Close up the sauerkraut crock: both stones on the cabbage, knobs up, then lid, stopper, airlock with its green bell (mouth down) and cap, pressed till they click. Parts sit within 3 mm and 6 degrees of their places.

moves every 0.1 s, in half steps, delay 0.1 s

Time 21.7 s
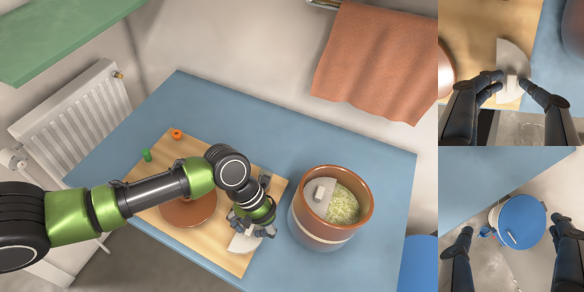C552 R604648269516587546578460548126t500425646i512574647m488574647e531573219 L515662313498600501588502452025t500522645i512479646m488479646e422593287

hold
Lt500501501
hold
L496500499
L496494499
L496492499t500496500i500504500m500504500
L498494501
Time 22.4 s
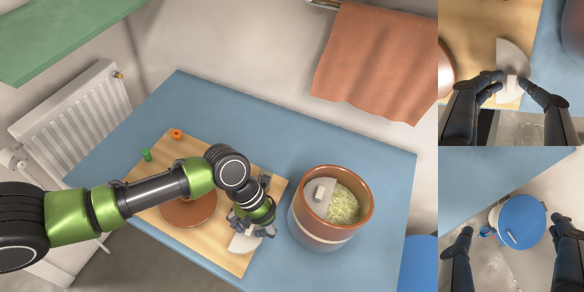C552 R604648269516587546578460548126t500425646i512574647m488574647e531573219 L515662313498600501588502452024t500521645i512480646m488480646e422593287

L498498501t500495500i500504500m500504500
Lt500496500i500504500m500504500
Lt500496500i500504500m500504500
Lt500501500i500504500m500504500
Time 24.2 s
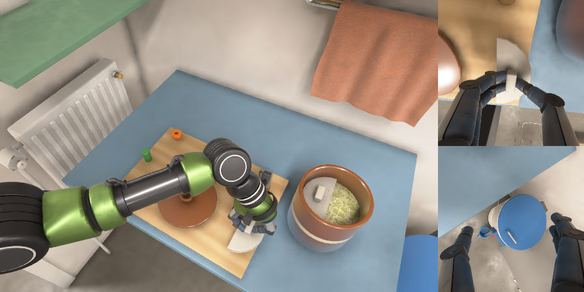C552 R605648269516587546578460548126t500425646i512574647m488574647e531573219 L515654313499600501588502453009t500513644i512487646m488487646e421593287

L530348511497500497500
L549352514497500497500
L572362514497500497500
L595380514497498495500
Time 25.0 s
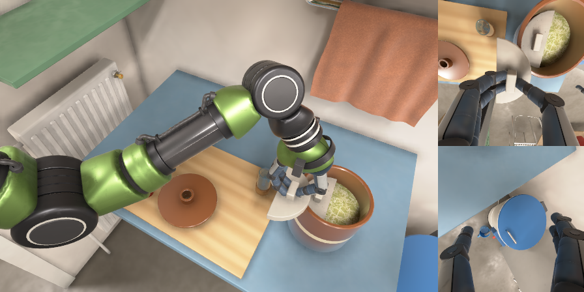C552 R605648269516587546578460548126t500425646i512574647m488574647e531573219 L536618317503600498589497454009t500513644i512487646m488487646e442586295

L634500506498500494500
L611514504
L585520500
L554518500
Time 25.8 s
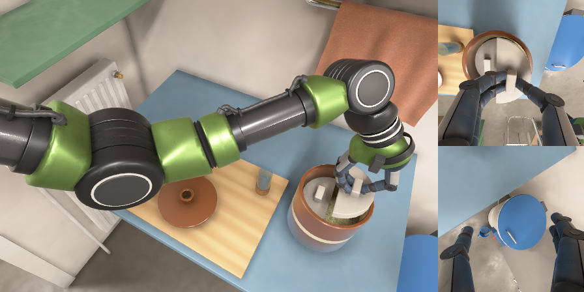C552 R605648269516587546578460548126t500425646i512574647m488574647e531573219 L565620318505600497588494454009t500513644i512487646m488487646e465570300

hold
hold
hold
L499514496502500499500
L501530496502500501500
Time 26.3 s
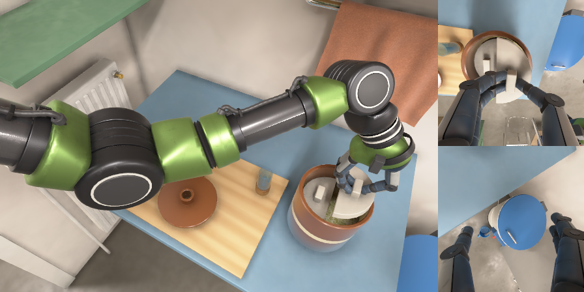C552 R605648269516587546578460548126t500425646i512574647m488574647e531573219 L566620318505600497588494454009t500513644i512487646m488487646e465570300

L500546494503502503500
L499552496503502505500
L499554498m500525487
L498554499502500501500
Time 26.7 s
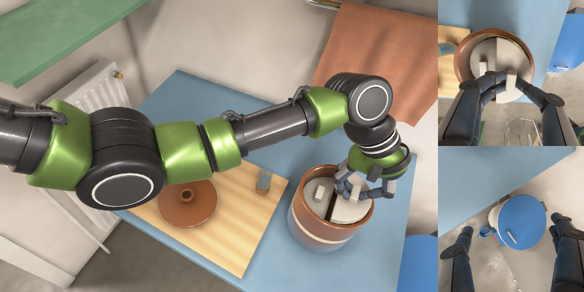C552 R605648269516587546578460548126t500425646i512574647m488574647e531573219 L566626318504600498588496453009t500513644i512487646m488487646e466570300

L498552499
L496544499
L496530499
hold
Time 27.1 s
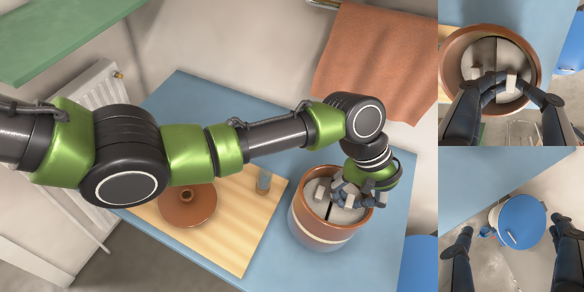C552 R605648269516587546578460548126t500425646i512574647m488574647e531573219 L566636317502600499588497453009t500513644i512487646m488487646e467568300

hold
hold
hold
L498496501
L498498501t500478489i500519491m500519491
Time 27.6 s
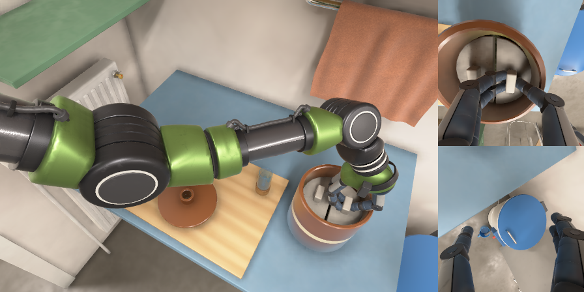C552 R605648269516587546578460548126t500425646i512574647m488574647e531573219 L566637317503600499588497453009t500513644i512487646m488487646e467568300

Lt500492497i500507497m500507497
L496498501t500501500i500499500m500499500
Lt500502500i500498500m500498500
Lt500503500i500498500m500498500
Lt500503500
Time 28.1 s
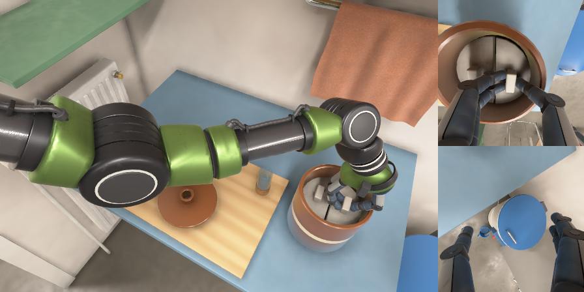C552 R604648269516587546578460548126t500425646i512574647m488574647e531573219 L566637318503600499588497453014t500515644i512484646m488484646e467568300

Li500499500m500499500
Lt500503500
L498494499
L498470499t500504501
L492444500t500504501
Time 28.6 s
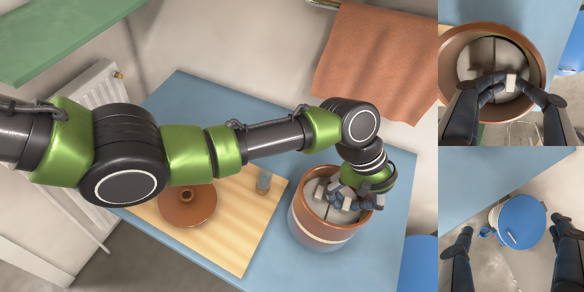C552 R604648269516587546578460548126t500425646i512574647m488574647e531573219 L566636318503600499588497453017t500517644i512483646m488483646e467568300

L462428504t500502501
L426426509t500503500i500495500m500495500
L391440517501502502500t500509501i500489500m500489500
L369456520t500509501
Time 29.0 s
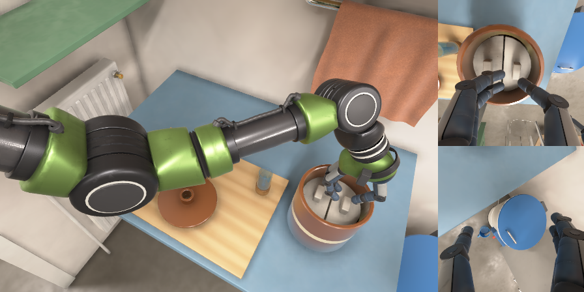C552 R605649269516587546578460548126t500425646i512574647m488574647e531573219 L561627318503600499588497453023t500521644i512480646m488480646e463573299

L357474523501502504500t500507501i500493500m500493500
L353490525t500504500
L353504525t500502500
L354514526501502504500m500499500
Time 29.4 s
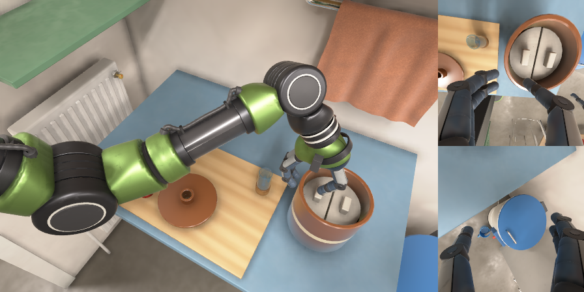C552 R604648269516587546578460548126t500425646i512574647m488574647e531573219 L537623323503600500588498452041t500530645i512472646m488472646e442585296

L356524528502502506500
L356532528
L358540527
L360548527499502504500
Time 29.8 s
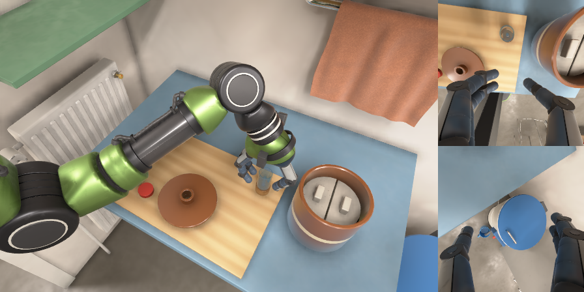C552 R604648269516587546578460548126t500425646i512574647m488574647e531573219 L515627327501600501587499451041t500530645i512472646m488471646e426592292

L364554526501502504500
L368560527501502504500
L372566526501502504500
L379568526501502504500
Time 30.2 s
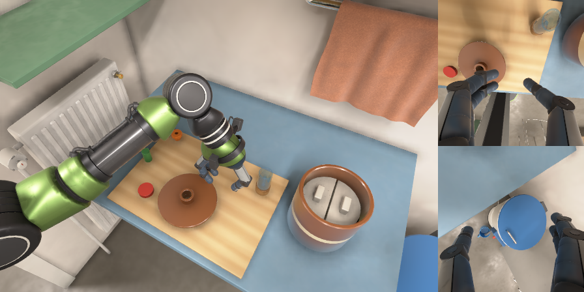C552 R604648269516587546578460548126t500425646i512574647m488574647e531573219 L497635331500600501587501451041t500530645i512472646m488471646e416594288

L390568523
L404564519
L426556516
L445546511
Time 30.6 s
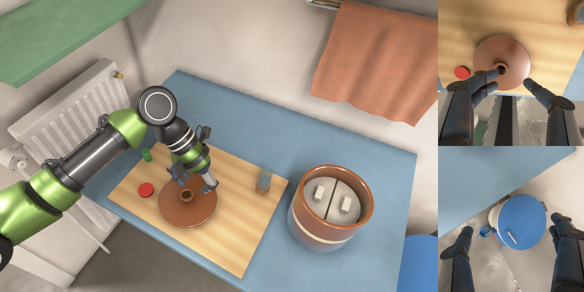C552 R604648269516587546578460548126t500425646i512574647m488574647e531573219 L480645335498600501587502450041t500530645i512472646m488471646e406595281

L467530507
hold
hold
hold
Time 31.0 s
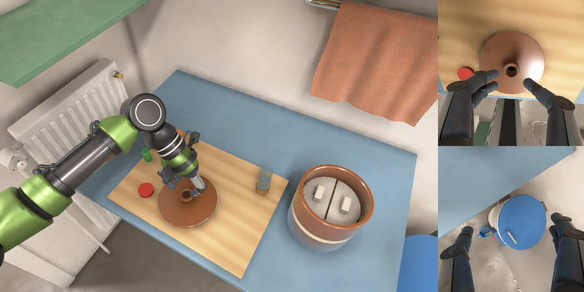C552 R604648269516587546578460548126t500425646i512574647m488574647e531573219 L475650336498600501587502450041t500530645i512472646m488471646e404595279

hold
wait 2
L500514500
L502530501501500502500
L502546501
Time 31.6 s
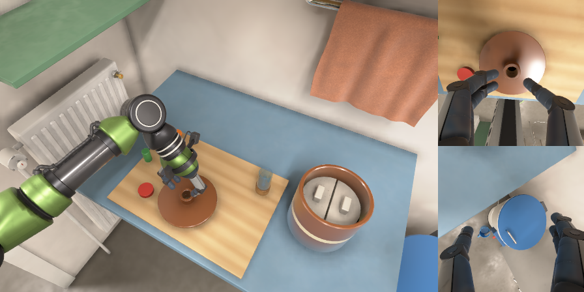C552 R604648269516587546578460548126t500425646i512574647m488574647e531573219 L475652336498600501587502450041t500530645i512472646m488471646e404595279

L501552502t500496500i500504500m500504500
L498550501t500495500m500505500
L498542501i500504500
L498528499t500495500i500504500m500505500
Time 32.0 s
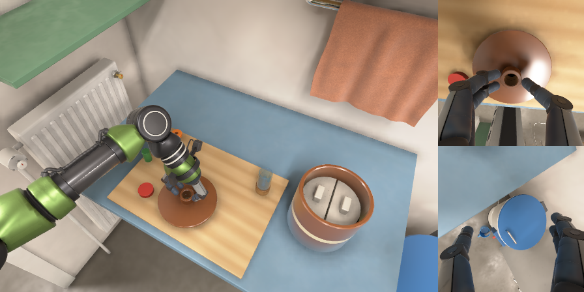C552 R604648269516587546578460548126t500425646i512574647m488574647e531573219 L475660336497600501587503450034t500526645i512475646m488475646e405595280

Lt500501500i500504500m500504500
Lt500501500i500504500m500500501
Lt500492498i500504499m500505499
Lt500478492i500513496m500515495
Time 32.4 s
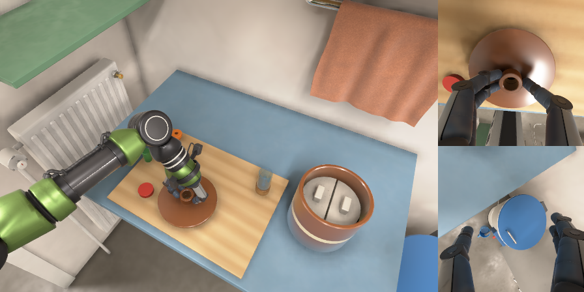C552 R604648269516587546578460548126t500425646i512574647m488574647e531573219 L475662336497600501587503450032t500526646i512477646m488477647e405595280

Lt500473489i500517494m500519493
Lt500473489i500518494m500519493
Lt500471487i500521492m500522491
L496498501t500470486i500523491m500523491
Lt500468484i500525490m500526489
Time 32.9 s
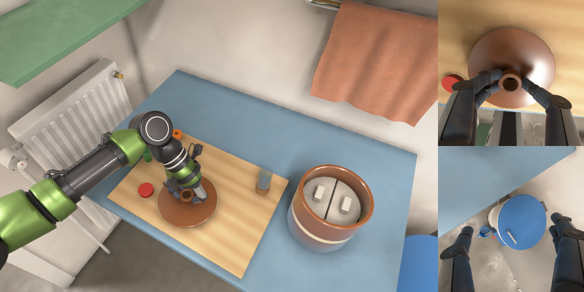C552 R604648269516587546578460548126t500425646i512574647m488574647e531573219 L475662336497600501587503450028t500524644i512478646m488478646e405595280

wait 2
L508470498500502500500
L519440495
L543406491501504498500
L562384485501506498500
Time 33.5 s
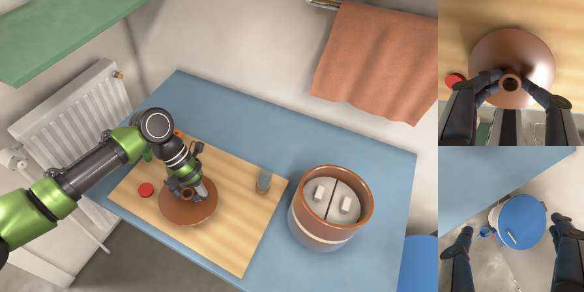C552 R604648270516587546578460548126t500425646i512574647m488574647e531573219 L478656336497600501586503449028t500523644i512478646m488478646e405595280

L582374480499508498500
L594374479500508500500
L605382476500510500500
L614392476500510500500
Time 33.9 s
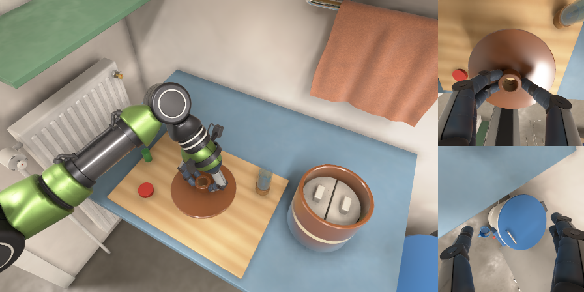C552 R604648269516587546578460548126t500425646i512574647m488574647e531573219 L492638333497600502584503446028t500523644i512478646m488478646e413594286

L621402474500510500500
L625412473500510500500
L632426473499510498500
L638438474499510498500
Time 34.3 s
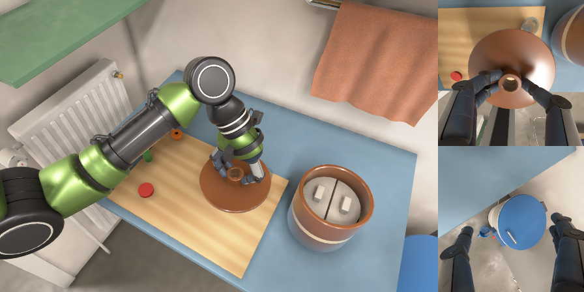C552 R604648270516587546578460548126t500425646i512574647m488574647e531573219 L511624329497600502581504441028t500523644i512478646m488478646e428591294

L644450474499508498500
L644462474499508498500
L636476474499508498500
L620488478
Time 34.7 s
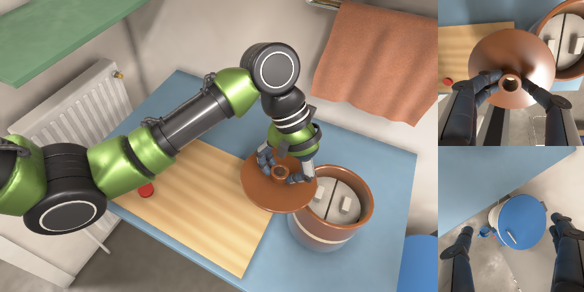C552 R605648269516587546578460548126t500425646i512574647m488574647e531573219 L534619325497600502578504437028t500523644i512478646m488478646e446583299

L597498483499504498500
L572504489
L542504493
hold
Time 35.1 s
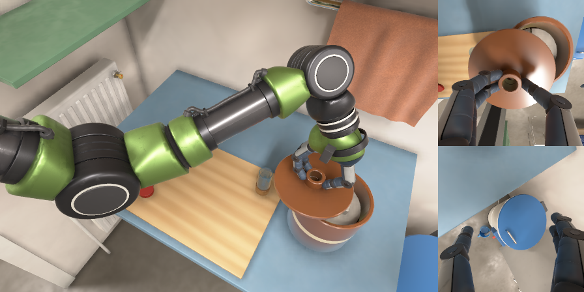C552 R605649269516587546578460548126t500425646i512574647m488574647e531573219 L548619323497600502577503436028t500523644i512478646m488478646e456577301

L504496499
hold
hold
hold
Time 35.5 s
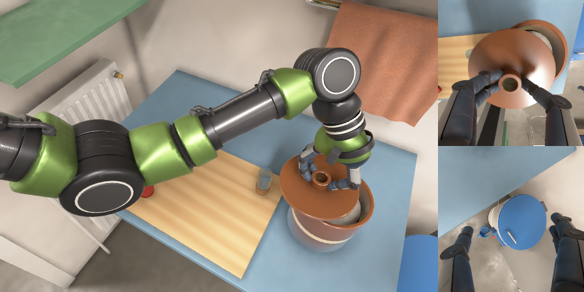C552 R605648269516587546578460548126t500425646i512574647m488574647e531573219 L549620323498600502577503436028t500523644i512478646m488478646e457576301

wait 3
Lt500469485i500526489
hold
hold
L510496497
L524498496502502501500
L538500494
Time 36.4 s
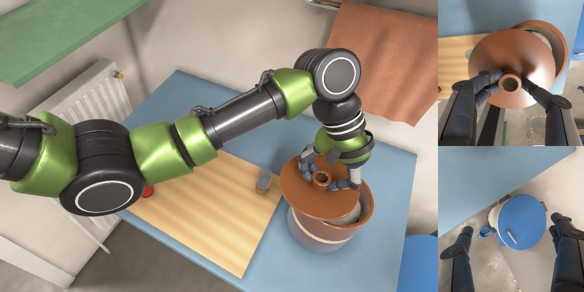C552 R604648269516587546578460548126t500425646i512574647m488574647e531573219 L550620323497600502577503436028t500523644i512478646m488478646e458576301

L545502492
L545508490502500501500
L541514491
L527520493
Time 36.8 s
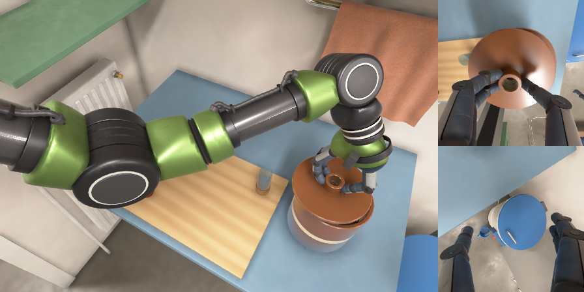C552 R605648269516587546578460548126t500425646i512574647m488574647e531573219 L558622321496600503576505435028t500523644i512478646m488478646e464570301

L514524496
L504516499
hold
hold
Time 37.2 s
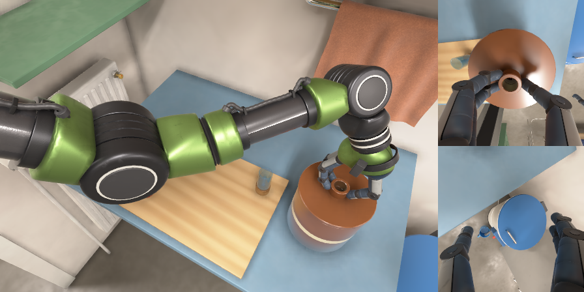C552 R605648269516587546578460548126t500425646i512574647m488574647e531573219 L560626321496600504576505435028t500523644i512478646m488478646e466569301

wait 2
L496498499t500484494i500514495m500514495
Lt500501500i500501500m500501500
Lt500501500i500499500m500499500
Lt500502500i500498500m500498500
L498498501t500503500i500497500m500497500
Lt500504500i500495500m500494500
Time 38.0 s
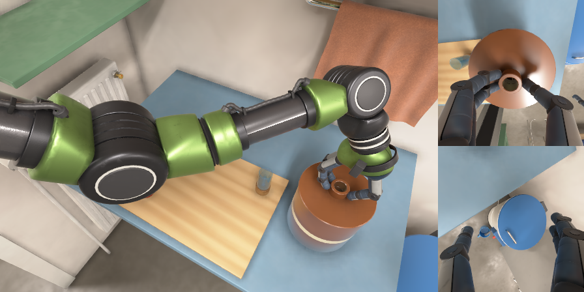C552 R604648269516587546578460548126t500425646i512574647m488574647e531573219 L560626321496600504576505435034t500526645i512475646m488475647e466569301

Lt500504501i500495500m500495500
hold
hold
hold
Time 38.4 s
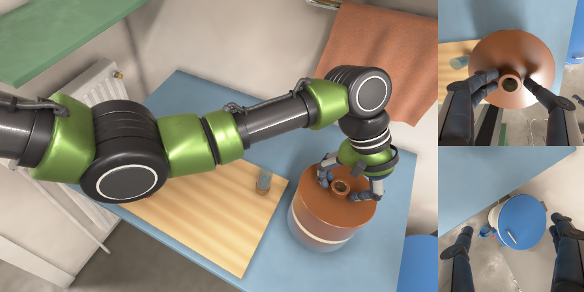C552 R605648269516587546578460548126t500425646i512574647m488574647e531573219 L560626321496600504576505435043t500531645i512471646m488470647e467568301

L494484500
L492458502
L474438513
L443434534
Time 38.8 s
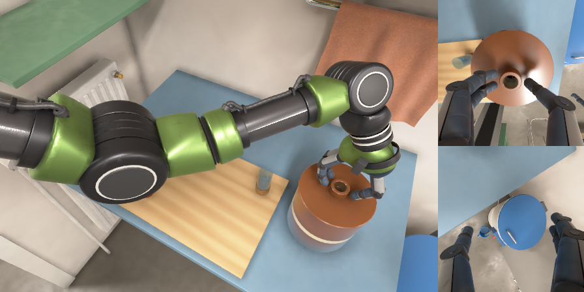C552 R605648269516587546578460548126t500425646i512574647m488574647e531573219 L559621322497600504576505435044t500531645i512470646m488470647e466569301

L409450555t500498500i500502500m500502500
L388470569t500492498i500506499m500506499
L378492578t500497500i500502500m500503500
L377508580t500501500m500501500
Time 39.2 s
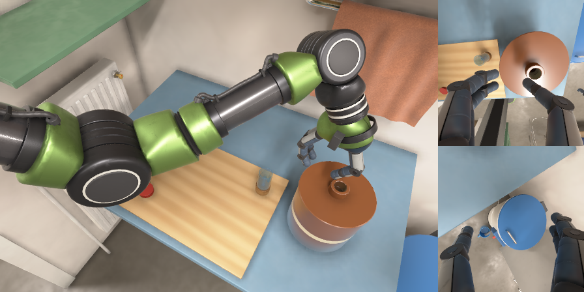C552 R604648269516587546578460548126t500425646i512574647m488574647e531573219 L545615331497600504576505435035t500526645i512474646m488474646e456576304

L377520582t500503501m500498501
L379528584m500499500
L379534584m500499500
L381538583
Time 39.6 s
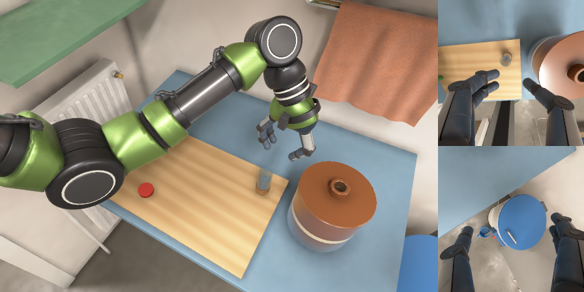C552 R604648269516587546578460548126t500425646i512574647m488574647e531573219 L526619344497600504576505435039t500529645i512473646m488472647e444582306

L381542583
L383544583
L385546582
L387550582
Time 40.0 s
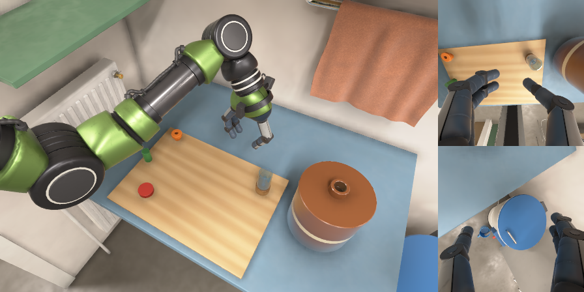C552 R604648269516587546578460548126t500425646i512574647m488574647e531573219 L510625356497600503576505435040t500529646i512473646m488472647e437585308

L387552582
L387556582
L389556581500500500500
L391558581
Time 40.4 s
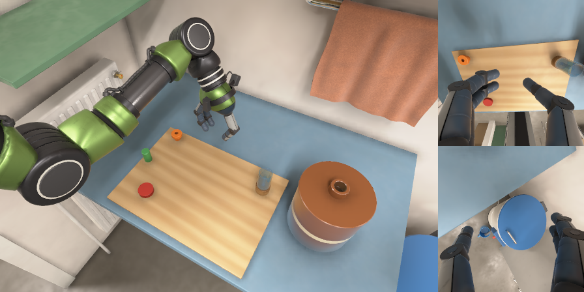C552 R604648269516587546578460548126t500425646i512574647m488574647e531573219 L491635370497600503576504435040t500529646i512473646m488472647e428587311

L391560581
L393562580
L400562576
L408558568
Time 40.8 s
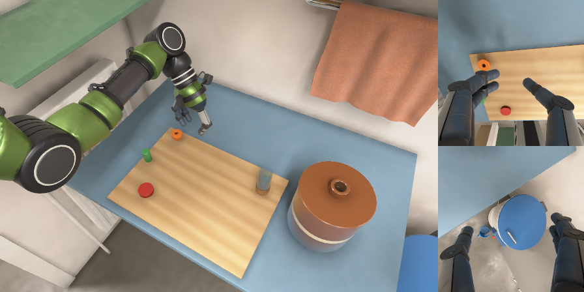C552 R604648269516587546578460548126t500425646i512574647m488574647e531573219 L475645383497600503576504435040t500529646i512473646m488472647e423586316

L424552555
L439542543
L460530529
hold
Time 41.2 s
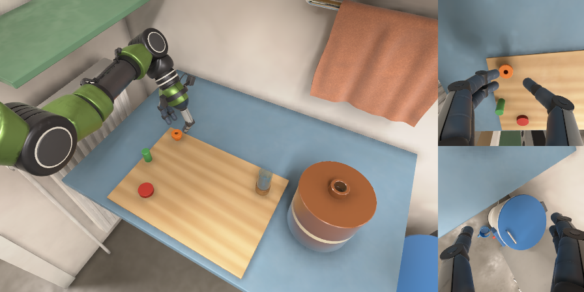C552 R604648270516587546578460548126t500425646i512574647m488574647e531573219 L464652391497600503576504435040t500529646i512473646m488472647e421584321

L489506507
hold
hold
hold
hold
